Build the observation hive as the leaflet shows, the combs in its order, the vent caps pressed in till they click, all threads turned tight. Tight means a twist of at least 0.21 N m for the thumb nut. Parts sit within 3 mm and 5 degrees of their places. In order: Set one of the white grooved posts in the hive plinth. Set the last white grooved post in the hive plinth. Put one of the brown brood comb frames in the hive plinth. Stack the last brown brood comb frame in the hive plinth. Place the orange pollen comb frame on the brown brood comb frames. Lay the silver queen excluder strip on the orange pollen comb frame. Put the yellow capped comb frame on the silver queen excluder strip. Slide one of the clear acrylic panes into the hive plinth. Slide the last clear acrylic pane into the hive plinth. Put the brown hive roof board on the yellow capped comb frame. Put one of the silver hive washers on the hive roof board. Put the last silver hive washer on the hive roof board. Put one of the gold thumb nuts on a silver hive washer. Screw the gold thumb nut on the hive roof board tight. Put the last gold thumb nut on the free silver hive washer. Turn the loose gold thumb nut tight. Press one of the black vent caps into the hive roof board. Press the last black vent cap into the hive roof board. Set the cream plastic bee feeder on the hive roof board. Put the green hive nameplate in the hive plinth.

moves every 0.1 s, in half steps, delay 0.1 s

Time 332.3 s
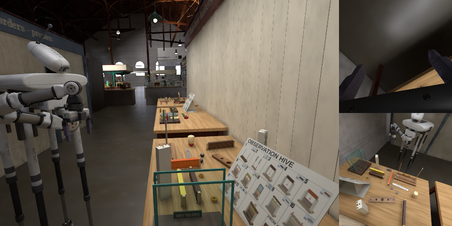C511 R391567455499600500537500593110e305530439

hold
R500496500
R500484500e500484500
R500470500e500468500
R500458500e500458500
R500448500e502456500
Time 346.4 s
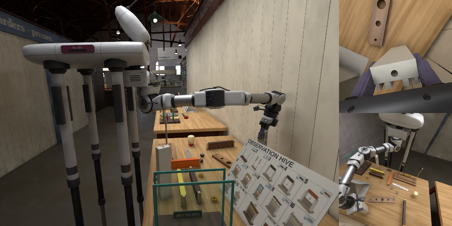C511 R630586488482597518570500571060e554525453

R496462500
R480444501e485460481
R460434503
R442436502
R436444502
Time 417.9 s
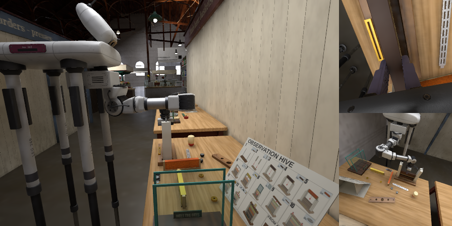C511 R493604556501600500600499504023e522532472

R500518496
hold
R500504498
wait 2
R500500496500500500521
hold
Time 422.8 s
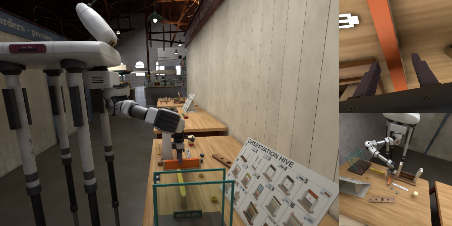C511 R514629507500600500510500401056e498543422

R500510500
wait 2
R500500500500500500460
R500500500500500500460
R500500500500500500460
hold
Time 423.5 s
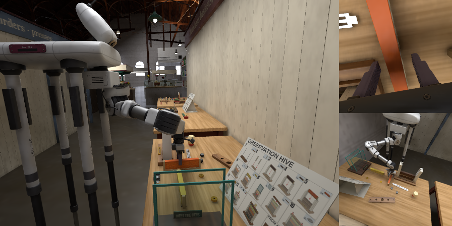C511 R514630507500600500510500401055e498544422

R500500500500500500460
R500500500500500500466
hold
hold
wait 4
R500476500
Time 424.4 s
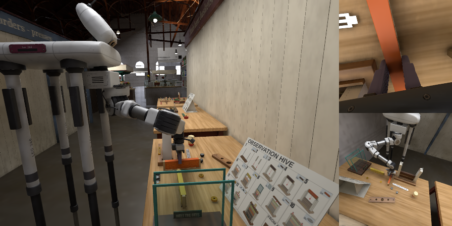C511 R514630507500600500510500401023e498544422

R500448500
R500420500
R500402500
R502392500
R502390500e490450491
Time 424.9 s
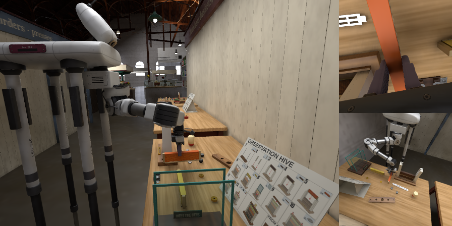C511 R514611507500600500511500401023e497531420

R500388500
R500388498
R500388498
R500388500
R500388500
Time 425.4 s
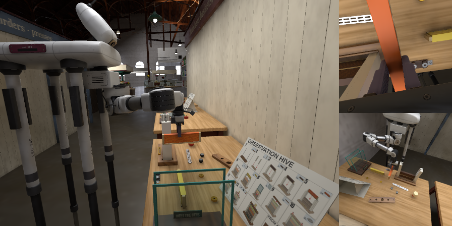C511 R514584506500600500511500401023e494520419

R500390502
R498388506500498500500e495458510
R493390512500490500500e499460514
R480398531502474500500
R467412550502458500500
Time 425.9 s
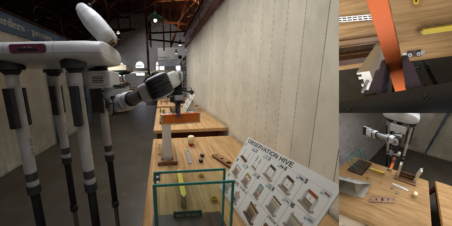C511 R512551508500600500516500401023e493504422

R456444566500444498500
R450474575500436498500
R448492579502434498500
R448498579504434498500
R448500577504434498500e550510581
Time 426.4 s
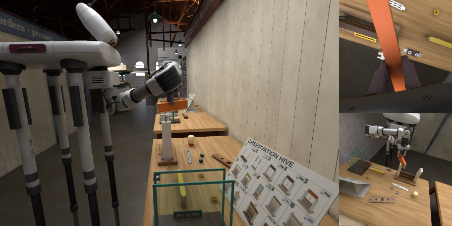C511 R500541527502600501566500425023e505501440

R448500577502434498500e547510589
R446500579502434498500
R446500577502434498500
R448502575502436498500
R454508570504442498500
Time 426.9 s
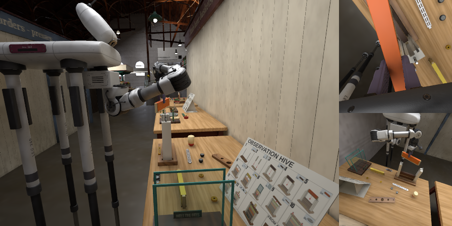C511 R485541548502600504598499478023e515502466

R467532548504460498500
R483554525502478500500
R494554508
R498538502
R500520500
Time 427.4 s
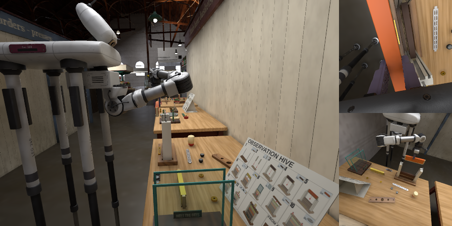C511 R479551557501600506600499504023e518508474

R500506500
hold
hold
R520500493
R541502486502500500500e502522470
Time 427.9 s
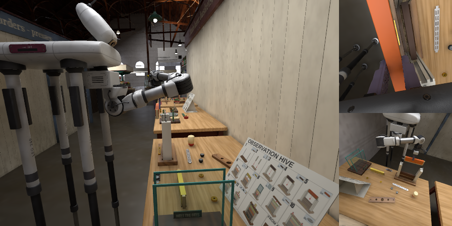C511 R479553557501600506600499504023e519508474

R551504489502500500500
R550506497
R544506500
R534506502
R520506501
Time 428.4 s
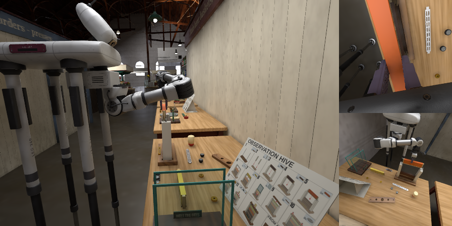C511 R492554555500600507600499504023e519513467

R506508500
R500508500
R500506500
R500508500
R500510500
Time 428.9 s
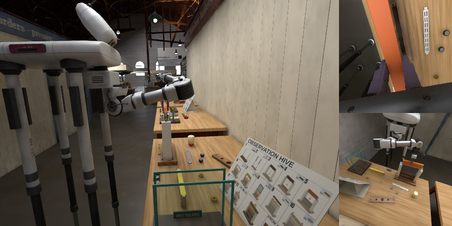C511 R494556556501600507600499504023e519514467

R500510498
R500508496
R500508494
R500508494
R500510496
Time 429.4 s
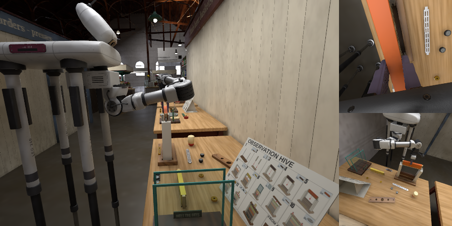C511 R494559555501600508600499504023e519516465

R500512496
R500514498494500500500
R498514498492500500500
R498516500490500499500
R500516500490500499500
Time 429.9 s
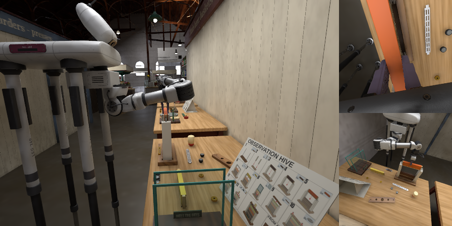C511 R493562556501600503600499504023e520516468

hold
hold
hold
R500526498
R500552498
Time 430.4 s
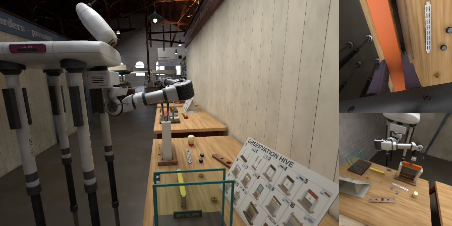C511 R493565556501600501600499504023e520516469

R500572498
R500582496e506546496
R500582496
R500572496
R500554496
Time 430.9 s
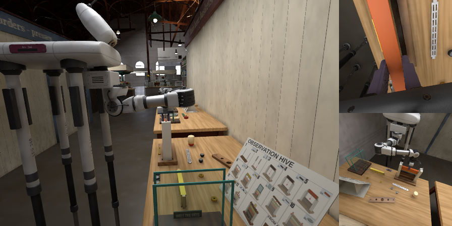C511 R494585556501600501600499504023e521526469

R500536496
R500526496
R500518496
R500510496
R500504496
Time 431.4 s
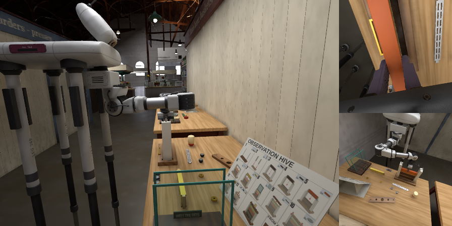C511 R493591556501600501600499504023e522529470

hold
hold
R500500500
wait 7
R500500500500500500521
hold
hold
hold
hold
hold
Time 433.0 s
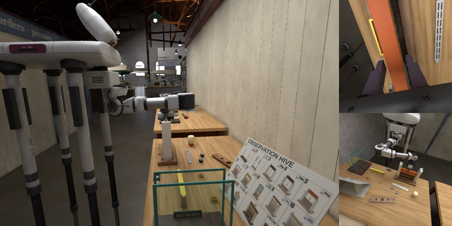C511 R493591556501600501600499504044e522529470

hold
hold
R500478500
R504456498
R520440493500502500500
R541440488500502500505
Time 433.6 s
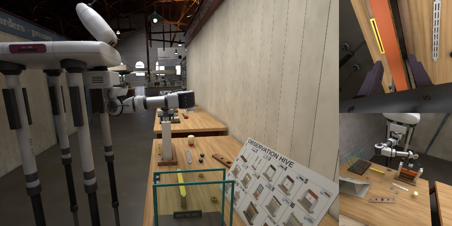C511 R494585556501600501600499504044e521527469

R573478482500504500500
R599526477498506502508
R609554476498506502500
R605562475500504500500
R591576477500504498500
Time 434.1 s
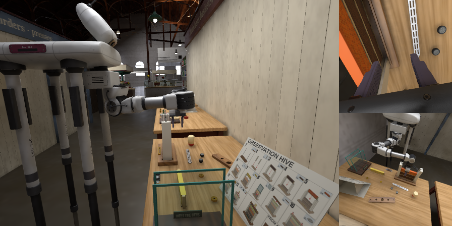C511 R520589550500600500600500500052e519529459

R577592480500504498503
R555606487e498560498
R534616492500502500500
R514618497
R502610498500500498500
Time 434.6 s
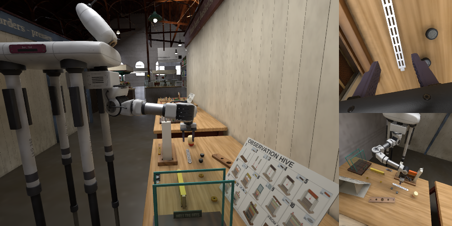C511 R533614546499600500600501497055e519541458

R498594500
R500576502
R500556502
R498538500
R498518500
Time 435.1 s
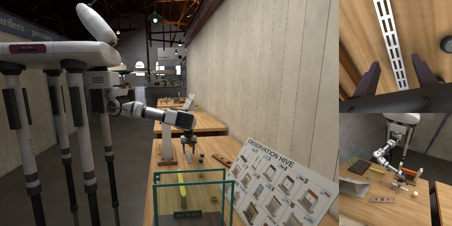C511 R533635546500600500600500497055e518552461

hold
R500500500
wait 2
R502504502
R502506504
R500508504
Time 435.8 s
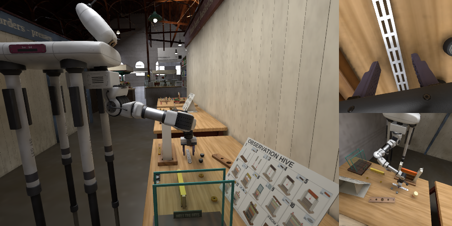C511 R533637547500600500600500497055e518553461

R500508504500502500500
R502506504
R502506504
R500510502
R500512500
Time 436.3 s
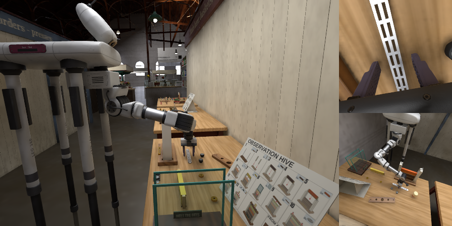C511 R533639548500600500600500496055e518555462

R500512500
R500510500
R500506500
hold
R500502500500500500460
R500502500500500500460
R500502500500500500460
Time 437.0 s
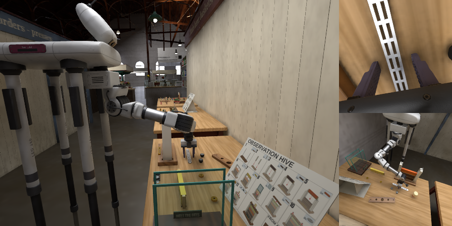C511 R533641548500600500600500496055e517556463

hold
R500500500500500500460
R500500500500500500463
hold
hold
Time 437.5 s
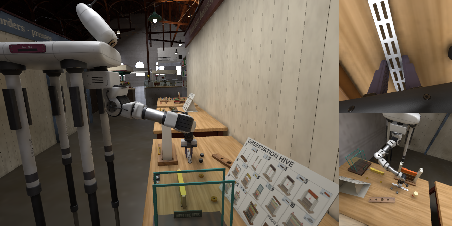C511 R533641548500600500600500496023e517556463

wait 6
R500476500
R500450500
R502422500
R500404500
R502394500
